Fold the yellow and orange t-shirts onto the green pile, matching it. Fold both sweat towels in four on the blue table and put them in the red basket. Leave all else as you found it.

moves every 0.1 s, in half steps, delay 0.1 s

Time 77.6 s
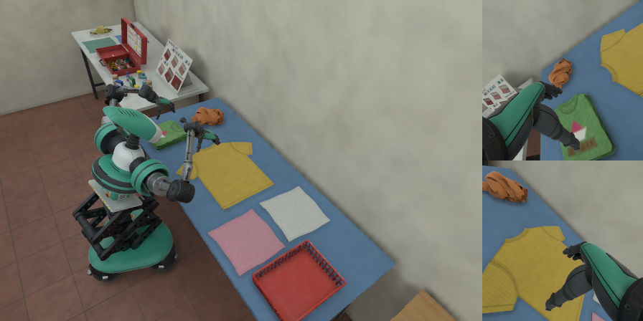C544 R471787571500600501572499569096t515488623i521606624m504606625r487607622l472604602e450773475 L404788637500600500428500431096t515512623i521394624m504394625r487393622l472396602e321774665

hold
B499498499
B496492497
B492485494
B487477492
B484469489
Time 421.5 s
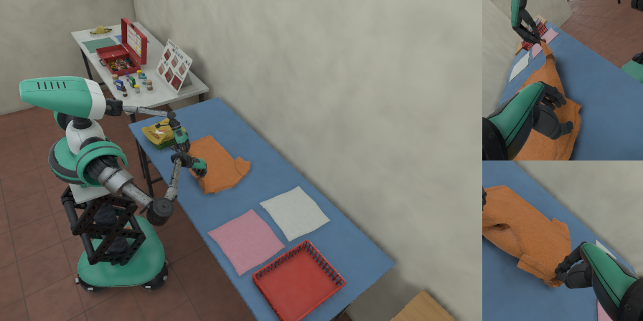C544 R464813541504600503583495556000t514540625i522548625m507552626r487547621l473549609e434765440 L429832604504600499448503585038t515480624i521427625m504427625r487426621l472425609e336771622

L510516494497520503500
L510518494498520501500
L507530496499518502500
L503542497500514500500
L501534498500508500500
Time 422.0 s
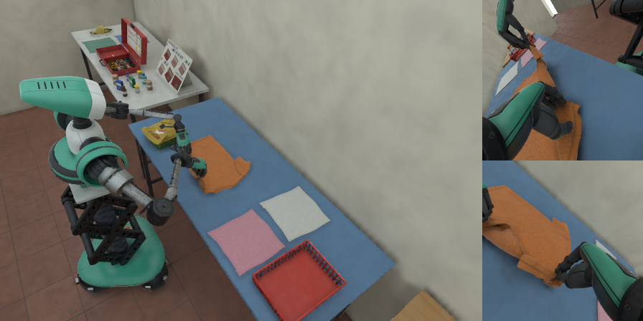C544 R464813541504600503583495556000t514540625i522548625m507552626r487547621l473549609e434765440 L431839603502600497463504593038t515480624i521427625m504427625r487426621l472425609e345772617

hold
hold
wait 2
L500500500
L500504500
L500506500
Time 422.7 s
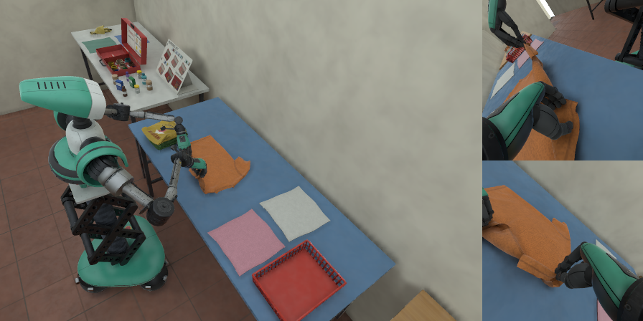C544 R464813541504600503583495556000t514540625i522548625m507552626r487547621l473549609e434765440 L431841603502600497464504593038t515480624i521427625m504427625r487426621l472425609e346773616

L500508500
L500506500
L500506500
L500506500
L500508500
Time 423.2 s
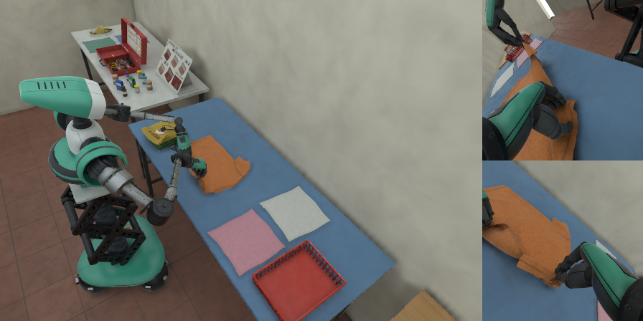C544 R464813541504600503583495556000t514540625i522548625m507552626r487547621l473549609e434765440 L431843603502600497464504593038t515480624i521427625m504427625r487426621l472425609e346774615

L498508499m499500501
hold
Lm499499501
hold
Lt500499501m500499500
hold
Lm501500500l500501500
L500508500t500494500i500505500m500505500r500505500l500505500
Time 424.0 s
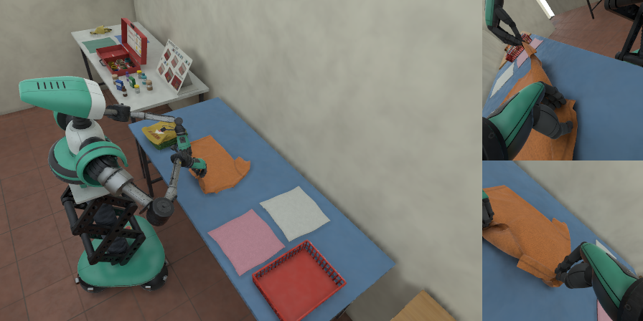C544 R464813541504600503583495556000t514540625i522548625m507552626r487547621l473549609e434765440 L431843603502600497464503593037t515479625i521427625m504427625r487426621l472425609e346774615

hold
L498506499t500494500i500505500m500505500r500505500l500505500
Lt500494500i500505500m500505500r500505500l500505500
Lt501494500i500505500m500505500r500505500l500505500
Lt501494500i500505500m500505500r500505500l500505500
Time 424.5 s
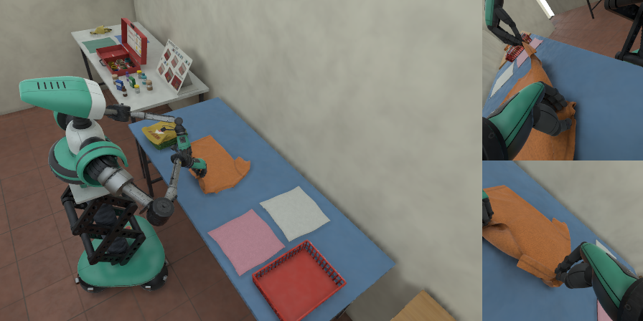C544 R464813541504600503583495556000t514540625i522548625m507552626r487547621l473549609e434765440 L431843603502600497464503593022t514472625i521435625m504435625r487434622l472433609e346774615

Lt501494500i500505500m500505500r500505500l500505500
Lt500494500i500505500m500505500r500505500l500505500
Lt500494500i500506500m500505500r500505500l500505500
Lt500494500i500506500m500505500r500505500l500505500
L501508498t501493500i500506500m500505500r500505500l500505500
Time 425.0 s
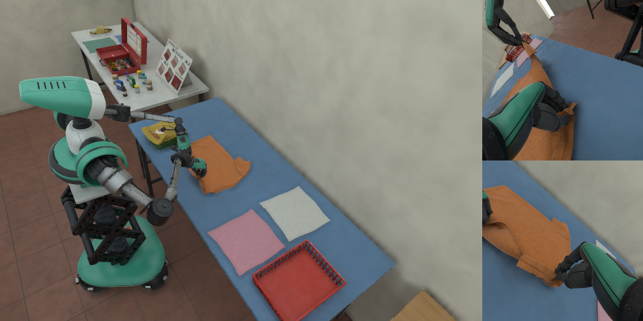C544 R464813541504600503583495556000t514540625i522548625m507552626r487547621l473549609e434765440 L431843603502600497464504593006t514464625i521443626m504443625r487442622l472441609e346774615

Lt501493500i500506500m500505500r500505500l500505500
L498506499t501492499i500507499m500505500r500506500l500505500
Lt501496499i500509498m500506500r500506500l500505500
Li500505498m500507499r500506500l500505500
Lt502485495i499509497m501504498
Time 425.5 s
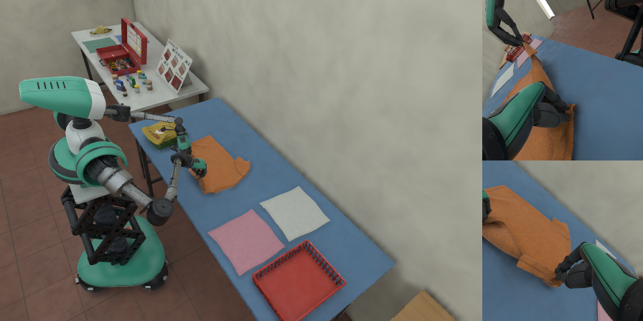C544 R464813541504600503583495556000t514540625i522548625m507552626r487547621l473549609e434765440 L432842603502600497464504593002t514465626i521448626m503448627r487450622l472449609e346774615

Lt503468488i498516494m501507496
Lt506455477i497523489m501510493
Lt507453474i498525487m501512493
hold
Li497526487
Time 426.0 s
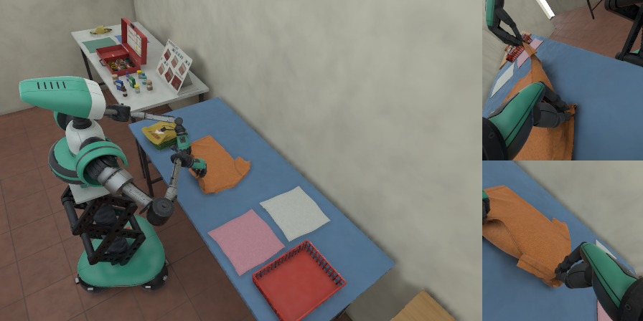C544 R464813541504600503583495556000t514540625i522548625m507552626r487547621l473549609e434765440 L431843603502600497464504593000t515462626i521447626m505447626r487451622l472451609e346774615

Lt506455475
hold
L498508499
hold
hold
hold
L498506499
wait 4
L498508499
hold
hold
R500500500 L496496501501502502500
L494484500501504502500
R498500499 L491474502
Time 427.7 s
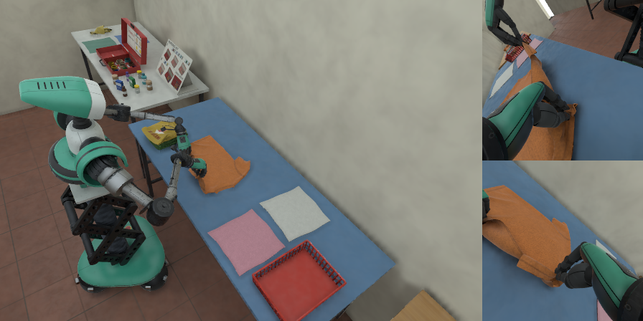C544 R464813541504600503583495556000t514540625i522548625m507552626r487547621l473549609e434765440 L431841603501600497465503594000t515462626i522447627m506447626r487451622l472451609e346773616

R498500499500502500500 L491470504500504500500
R497502497 L488470507500506500500
L486472507499506502500
R496502499 L481472509499508502500
R496502499 L475472510500514500500
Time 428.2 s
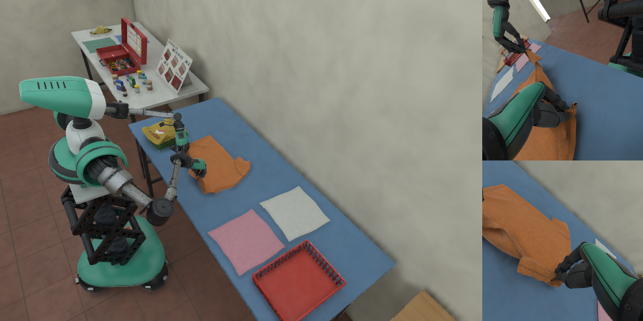C544 R463813541504600503583495555000t514540625i522548625m507552626r487547621l473549609e434765440 L427834605500600497470503595000t515461626i522447627m506447626r487452622l472451609e343771619

R496504499 L469472515500516500500
R496502499 L465476516498516499500
R494502498 L462480519498514501500
R494504498 L462488519499514502500
R496504499 L466494518499514502500
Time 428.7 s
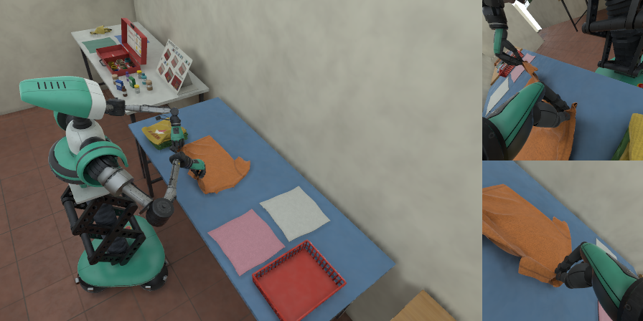C544 R462814540504600503583495556000t514540625i522548625m507552626r487547621l473549609e433766440 L419829609500600497483503598000t515461626i521447627m506447626r487452622l472451609e337769623

R496504501 L469500515500514500500
L472502513500514500500
R496502501 L471506515499512502500
L473506516499512502500
R496502501 L476508512500510500500r501502499
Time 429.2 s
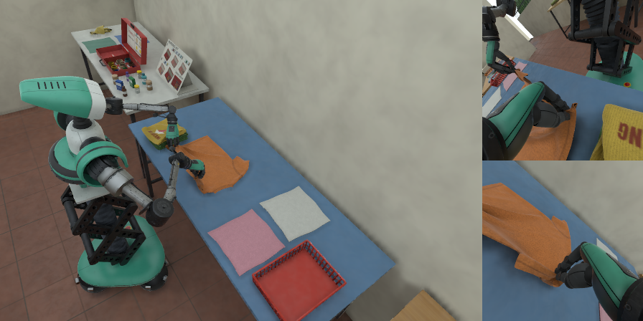C544 R461815541504600503583495556000t514540625i522548625m507552626r487547621l473549609e433766440 L411829613500600497494503600000t515461626i521447627m506447626r487451623l472451609e334769624

L486506507500506500500
hold
hold
L499498502
hold
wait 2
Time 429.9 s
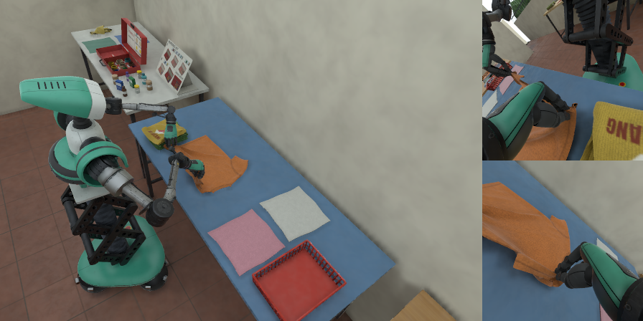C544 R461815541504600503583495556000t514540625i522548625m507552626r487547621l473549609e433766440 L410830614500600497497503600000t515461626i521447627m506447626r487451623l472451609e333769625

L499500502
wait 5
R498502499 L497504497500504500500
R494504500 L493510494500506500500
R492506500 L492514492500508500500e502498501
R490506499 L494514492500510500500
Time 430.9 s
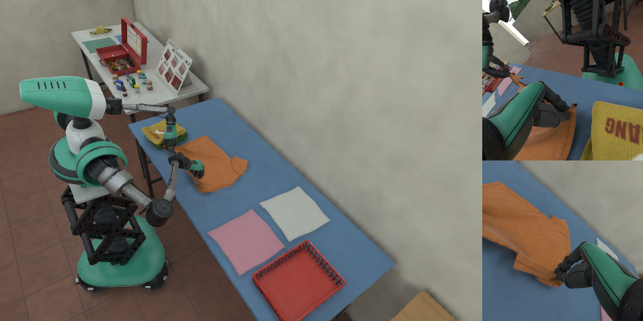C544 R460816541504600503583495555000t514540625i522548625m507552626r487547621l473549609e433767440 L409832613499600497501503600000t515461626i521446627m506447626r487451623l472451609e333769624

R490506499 L493514494500510500500
R487508501 L492518492500510500500
R487508501 L492520492500510500500
R488506499 L492518492500510500500
R488506499 L494518492500508500500
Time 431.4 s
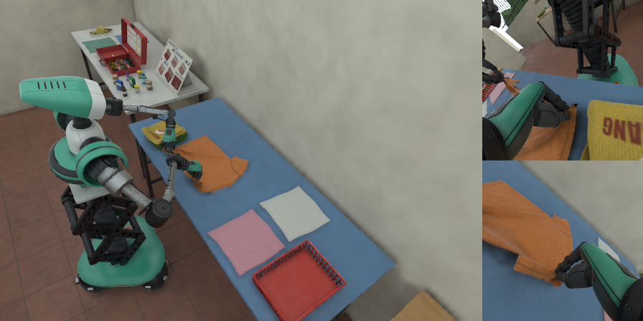C544 R457818541504600503583495556000t514540625i522548625m507552626r487547621l473549609e432768440 L407836611499600497509503600000t516461626i521446627m506447626r488452622l472451609e334770623

R490506497 L493516494500506500500
R492506500 L495516495500506500500
R494504498 L495512497
L497508497500504500500
R498500499
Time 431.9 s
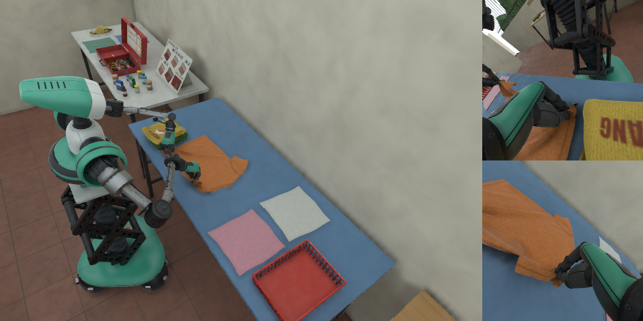C544 R456819541504600503583495556000t514540625i522548625m507552626r487547621l473549609e432768440 L406840610499600497514503599000t516461626i521446627m506447626r488452622l472451609e335771622

hold
hold
hold
hold
hold
L501500498
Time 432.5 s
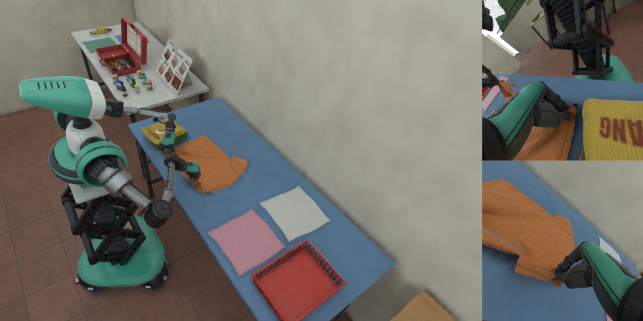C544 R455819541504600503583495556000t514540625i522548625m507552626r487547621l473549609e432768440 L406840610499600497514503599000t516461626i521446627m506447626r488452622l472451609e335771622

hold
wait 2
Lt504460479i497523489m499510494r500499500l500498500
Lt502481491i499507496m498498498r499489501l498491501
Lt500507498i499489499m499485500r499476502l499480501
L500498500t499518499i499483500m500488499r500483500l500479500
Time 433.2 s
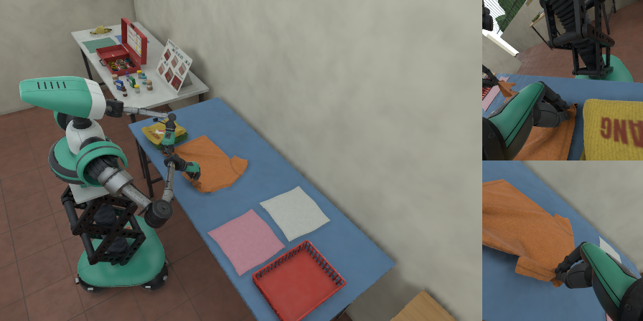C544 R455819541504600503583495556000t514540625i522548625m507552626r487547621l473549609e432768440 L406840610499600497514503599003t515460624i521443626m504441625r487440623l471441610e335771622

Lt500522500i499482499m500485500l501487499
Lt500514500i500490499m500492500r501495498l501493499
Lt500504500i500498499m500496500
Lt500499500l501498500
hold
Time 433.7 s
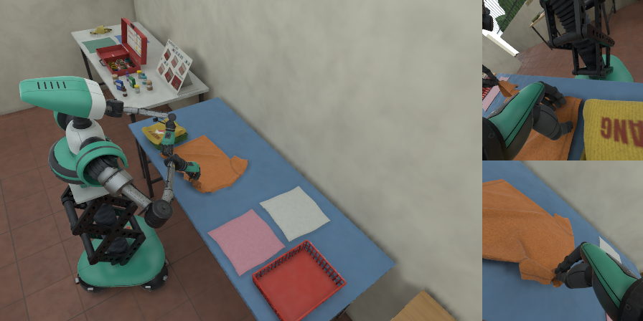C544 R455819541504600503583495556000t514540625i522548625m507552626r487547621l473549609e432768440 L406840610499600497514503599036t515478624i521428625m504428625r488428621l473426609e335771622

hold
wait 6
L501478498500490500500
L499458496500482500500
L499450496499476498500
L499458496499476498500
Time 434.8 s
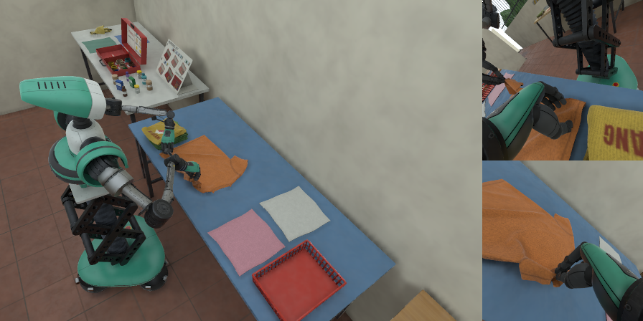C544 R455819541504600503583495556000t514540625i522548625m507552626r487547621l473549609e432768440 L406833609500600496502504600036t515478624i521428625m504428625r488428621l473426609e330770625

L501470498500476500500
L501480496500476500500
L499486496500474500500
L499488496500474500500
L499488496500474500500
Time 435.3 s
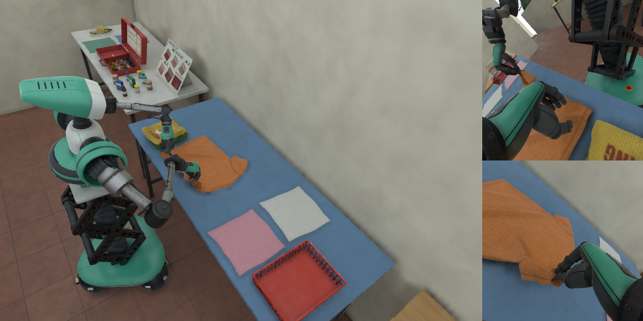C544 R455819541504600503583495556000t514540625i522548625m507552626r487547621l473549609e432768440 L406828608501600497482503598036t515478624i521428625m504428625r488428621l473426609e323768627

L499490496498472499500e473490509
L499490496498472499500
L499490498500470500500
L499492496500470500500
L499492496500468500500
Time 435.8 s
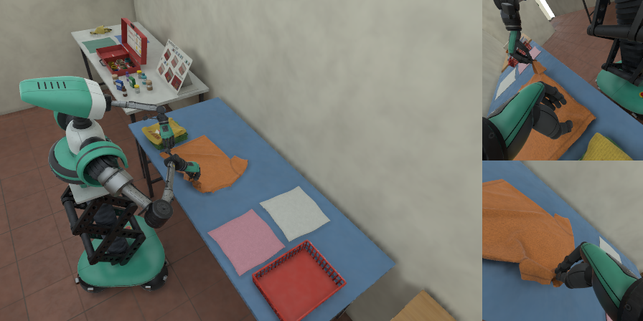C544 R455819541504600503583495556000t514540625i522548625m507552626r487547621l473549609e432768440 L406826607502600497455504589036t515478624i521428625m504428625r488428621l473426609e316766629

L499492496500468500500
L499492496500468500500
L499494496501468498500
L497496497501466498500
L497496497500466500500
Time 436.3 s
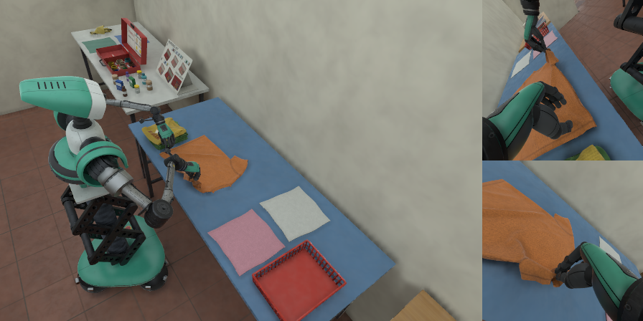C544 R455819541504600503583495556000t514540625i522548625m507552626r487547621l473549609e432768440 L406824606503600497431504572036t515478624i521428625m504428625r488428621l473426609e308764630

L499496498500466500500
L499500496500466500500
L497500497500466500500
L497500497500468500500
L496500499501468498500
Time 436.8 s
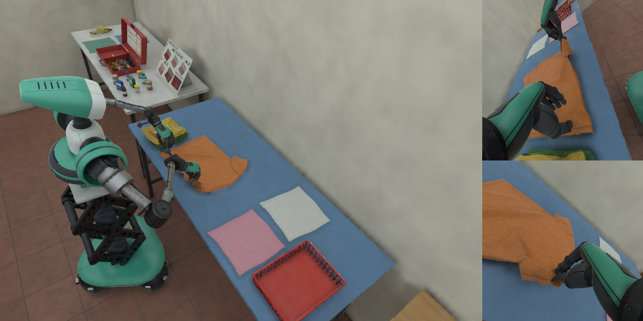C544 R455819541504600503583495556000t514540625i522548625m507552626r487547621l473549609e432768440 L405824606503600498414504551036t515478624i521428625m504428625r488428621l473426609e302762630

L497500497501468498500
L497500497501468498500
L497500497500468500500
L499500498500470500500
L499500498500470500500
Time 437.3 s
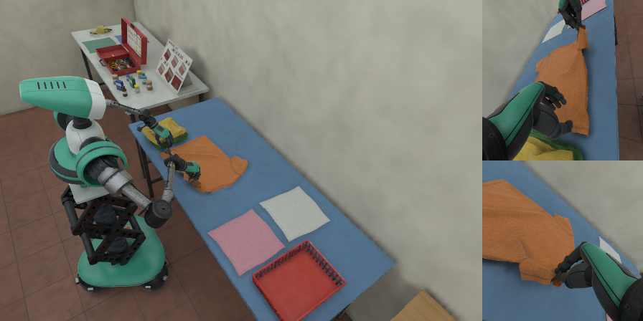C544 R455819541504600503583495556000t514540625i522548625m507552626r487547621l473549609e432768440 L404824605505600499403505526036t515478624i521428625m504428625r488428621l473426609e298761629

L497502497500472500500
L496500499501472498500
L498500499501474498500
L498500499500474500500
L499502498500476500500e501506498
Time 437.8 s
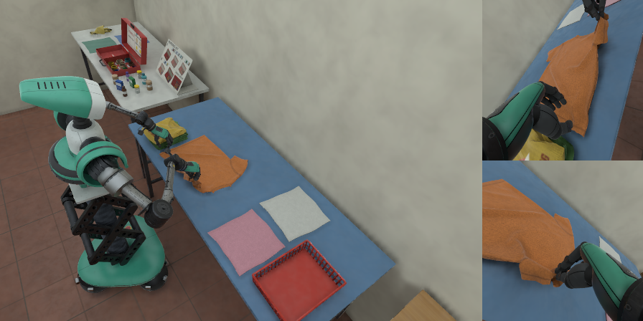C544 R455819541504600503583495556000t514540625i522548625m507552626r487547621l473549609e432768440 L404824605505600500400505500036t515478624i521428625m504428625r488428621l473426609e296763628

L499502498500476500500
L497502497500476500500
L497502497500476500500
L498502499502478499500
hold
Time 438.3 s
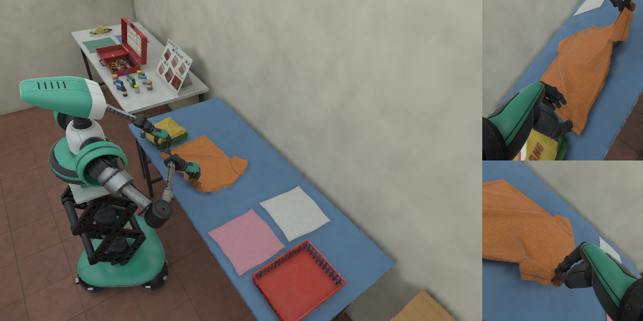C544 R455819541504600503583495556000t514540625i522548625m507552626r487547621l473549609e432768440 L403825604506600501402506481036t515478624i521428625m504428625r488428621l473426609e296765627

L500502500500496500500
hold
hold
L498508501500498500500t500498500i500502500m500502500r500502500l500502500
L498516501500496500500t500496500i500501500m500501500r500503500l500503500
